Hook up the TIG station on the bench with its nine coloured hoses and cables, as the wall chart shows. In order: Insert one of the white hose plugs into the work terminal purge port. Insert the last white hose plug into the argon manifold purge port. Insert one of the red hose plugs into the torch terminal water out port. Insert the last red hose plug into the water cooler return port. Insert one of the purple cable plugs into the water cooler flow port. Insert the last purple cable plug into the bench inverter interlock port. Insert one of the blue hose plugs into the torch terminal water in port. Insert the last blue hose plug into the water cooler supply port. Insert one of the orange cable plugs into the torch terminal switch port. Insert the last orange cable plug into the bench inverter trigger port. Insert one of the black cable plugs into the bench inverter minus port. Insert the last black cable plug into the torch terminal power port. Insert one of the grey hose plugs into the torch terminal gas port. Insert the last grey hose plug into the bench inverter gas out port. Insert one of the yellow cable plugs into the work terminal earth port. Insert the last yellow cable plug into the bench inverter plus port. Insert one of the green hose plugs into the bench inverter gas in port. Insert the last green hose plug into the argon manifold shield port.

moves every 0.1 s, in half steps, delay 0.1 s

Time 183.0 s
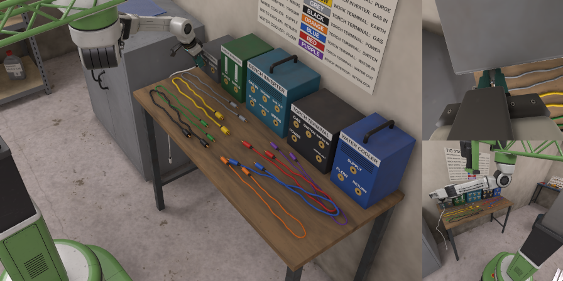C543 R480803702530593520556500417014e408716637

hold
hold
hold
hold
hold
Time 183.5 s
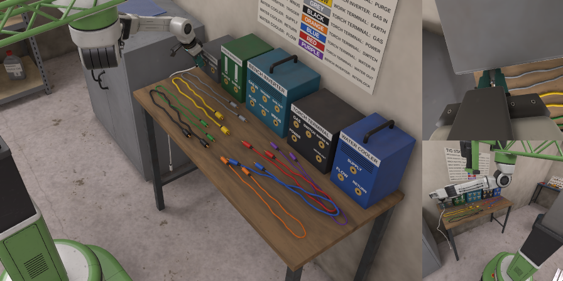C543 R480803702530593520556500417014e408716638

hold
hold
hold
hold
hold
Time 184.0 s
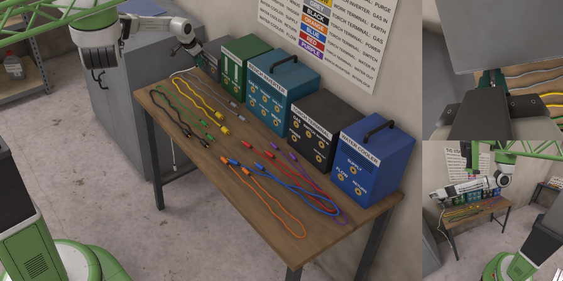C543 R480803702530593520556500417014e408716638

hold
hold
hold
hold
hold
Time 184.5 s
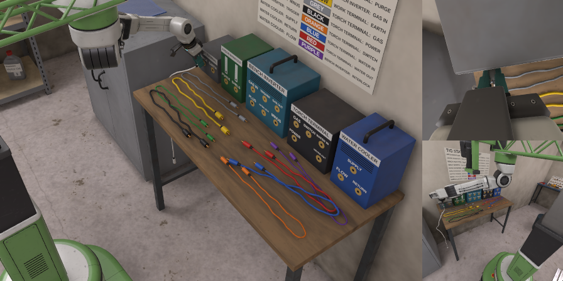C543 R480803702530593520556500417014e408716638

R500498500500500500500
hold
hold
hold
hold
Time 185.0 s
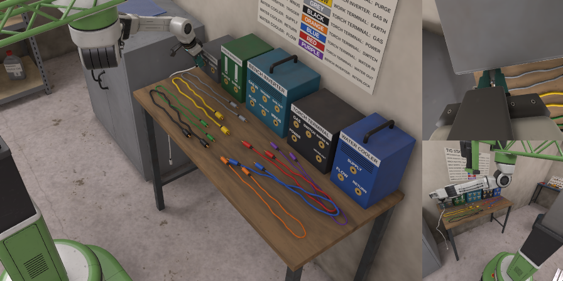C543 R480803702530593520556500417014e408716637

R500498500500500500514
R500500500500500500508
hold
hold
hold
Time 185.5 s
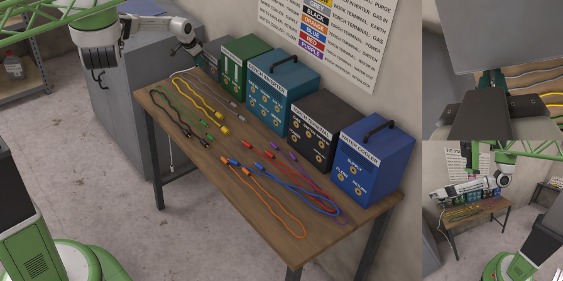C543 R480803702530593520555500417017e408716637

R499498498
R493488494
R479466488500498500500
R475458483
R483474488e470488501
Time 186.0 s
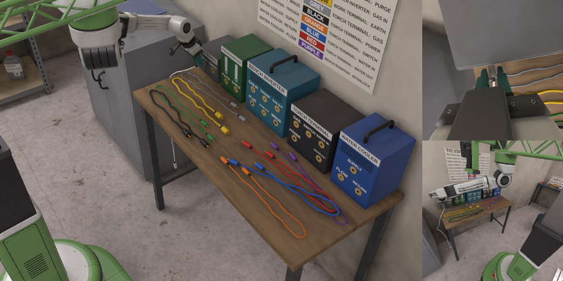C543 R479800701530593520556500417022e404714638

Re489510496
R497494497498496501528e493516494
R480462485496482506500
R462428469493466510500
R452414463490454511500
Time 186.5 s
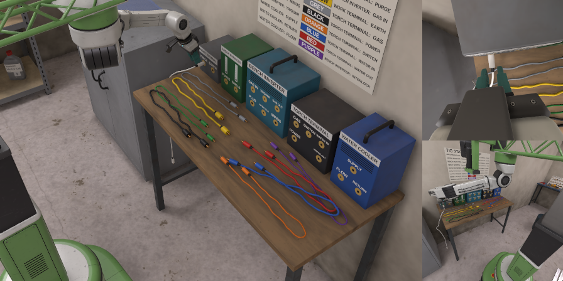C543 R475794698527594521561500421022e398711638

R452422458487450510500
R452434454484450509500e461464496
R447446447484448509500e455496488
R444460440484448508500e452518482
R442474432484448508500e451516481
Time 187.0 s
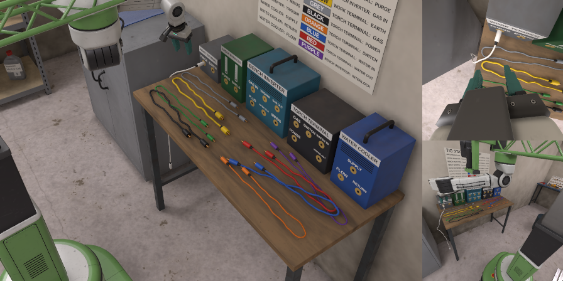C543 R462775687510598519589500454050e386699638

R440486427485448505500e448510478
R437494421484448503500e444506475
R435500417481450502500e440506470
R437502417480450500500e438512465
R437502417482448499500e435514460
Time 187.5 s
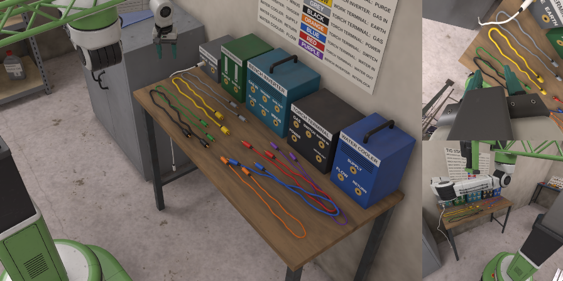C543 R448771669501600509600500495050e371701631

R438502418483448497500e432516452
R440502418482448495500
R443506419484448494500
R449518427484450494500
R455528437486456493500
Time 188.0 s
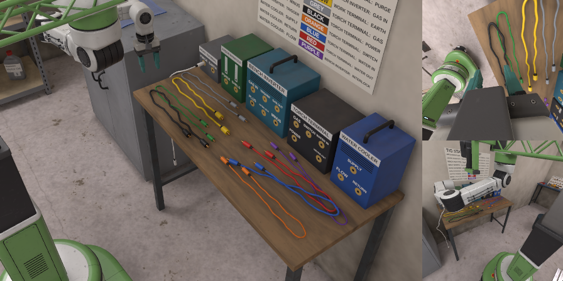C543 R430772646504600494589499545050e352707617

R467532453490466493500e461530443
R479528470493476494500
R491516486497486497500
hold
hold
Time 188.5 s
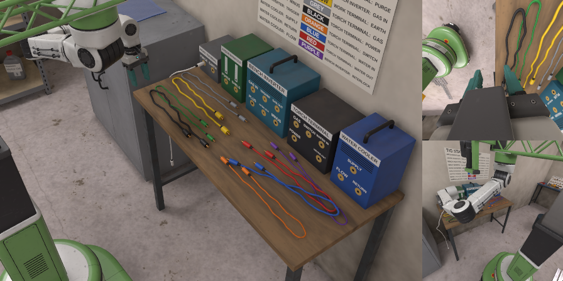C543 R423779635512599488573500569050e343714604

hold
hold
B500502500
B501507500
B502515500
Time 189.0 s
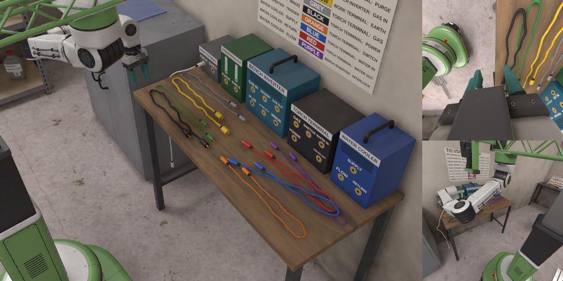C543 R423779636512599488573500569050e343714605

B502524500
B503531500
B504538499
B504543499
B504547500
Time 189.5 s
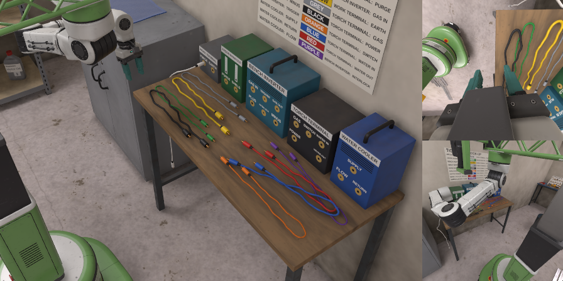C543 R416779646512599488573500569050e335714617

B504550500
B505552499
B505551500
B505549500
B505546499
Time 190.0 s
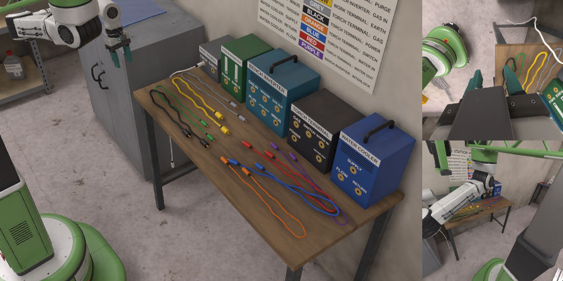C543 R399779671512599488573500569050e319714640

B504541500
B503535500
B502527500
B502519500
B501511500
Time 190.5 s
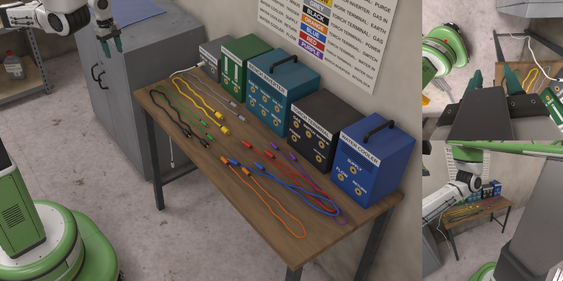C543 R388779689512599488573500569050e308714658

hold
hold
hold
hold
hold
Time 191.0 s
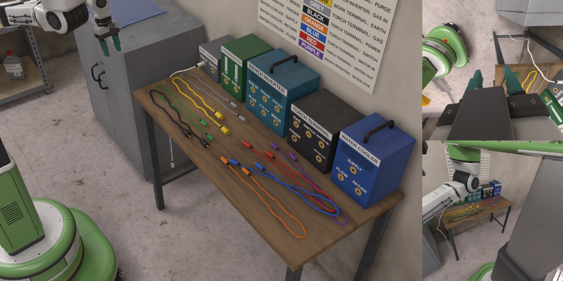C543 R386779691512599488573500569050e306714660

R500510496496494495495
R501524493490486489500
R501536488486480484500
R504540485483478482505
R505544487481476478500
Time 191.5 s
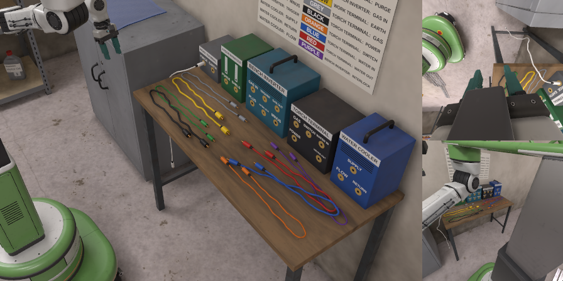C543 R386782690518597484568499573050e305720655

R507544490483474477500
R507544490485474476500
R509542491486474475500
R511542495488474475500
R514542498488474475500
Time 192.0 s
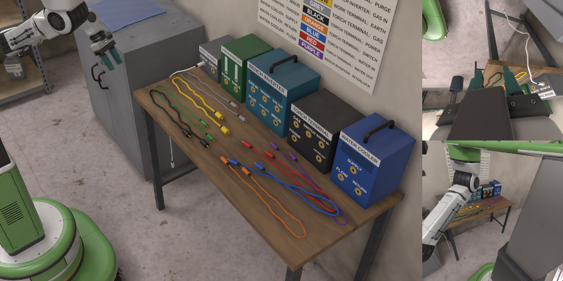C543 R388795686544587476547500588045e306735641

R515540500490474474500e519550450
R516538501490474474500
R518538505492474473500
R520538506495474474500
R523538507496474473500
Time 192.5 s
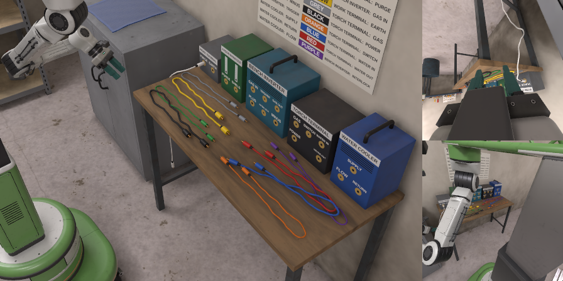C543 R392806687568571482525500597045e311749627

R524538509496474473500
R525538511496476473500
R524536513498474472500
R525534515501474473500
R525530515502476475500
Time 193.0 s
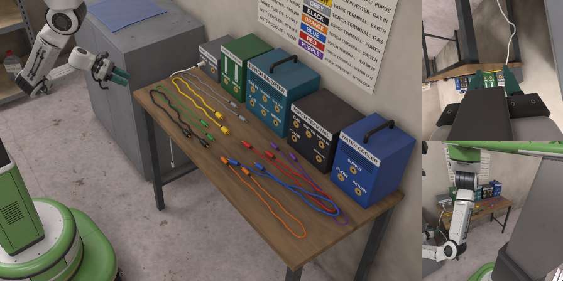C543 R398815689585553496504500600045e325763615

R519524513502482479500
R512518508500488487500
R506510504501494493500
R503502501
hold
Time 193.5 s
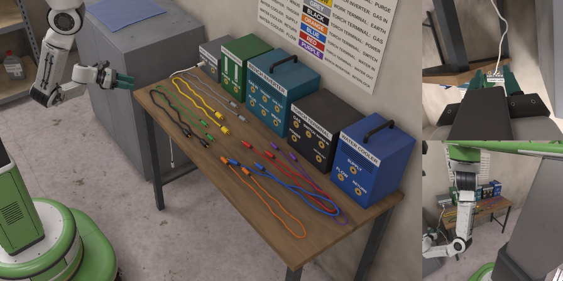C543 R403822692593536512487500599045e336770610

hold
hold
R500500500
R500506500
R500512500e496512500
R500518500e495520498
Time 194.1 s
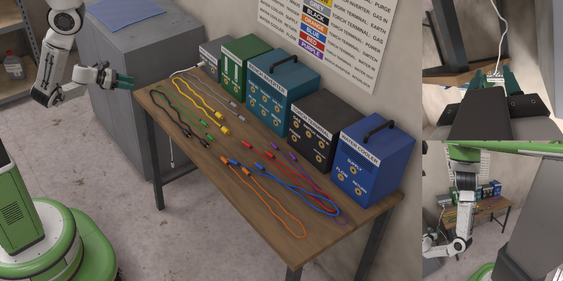C543 R403822692593536512487500599045e336770610

R500524500e497528497
R500530500e499532498
R500538500e499538498
R500544500e500542500
R500550500e503544501
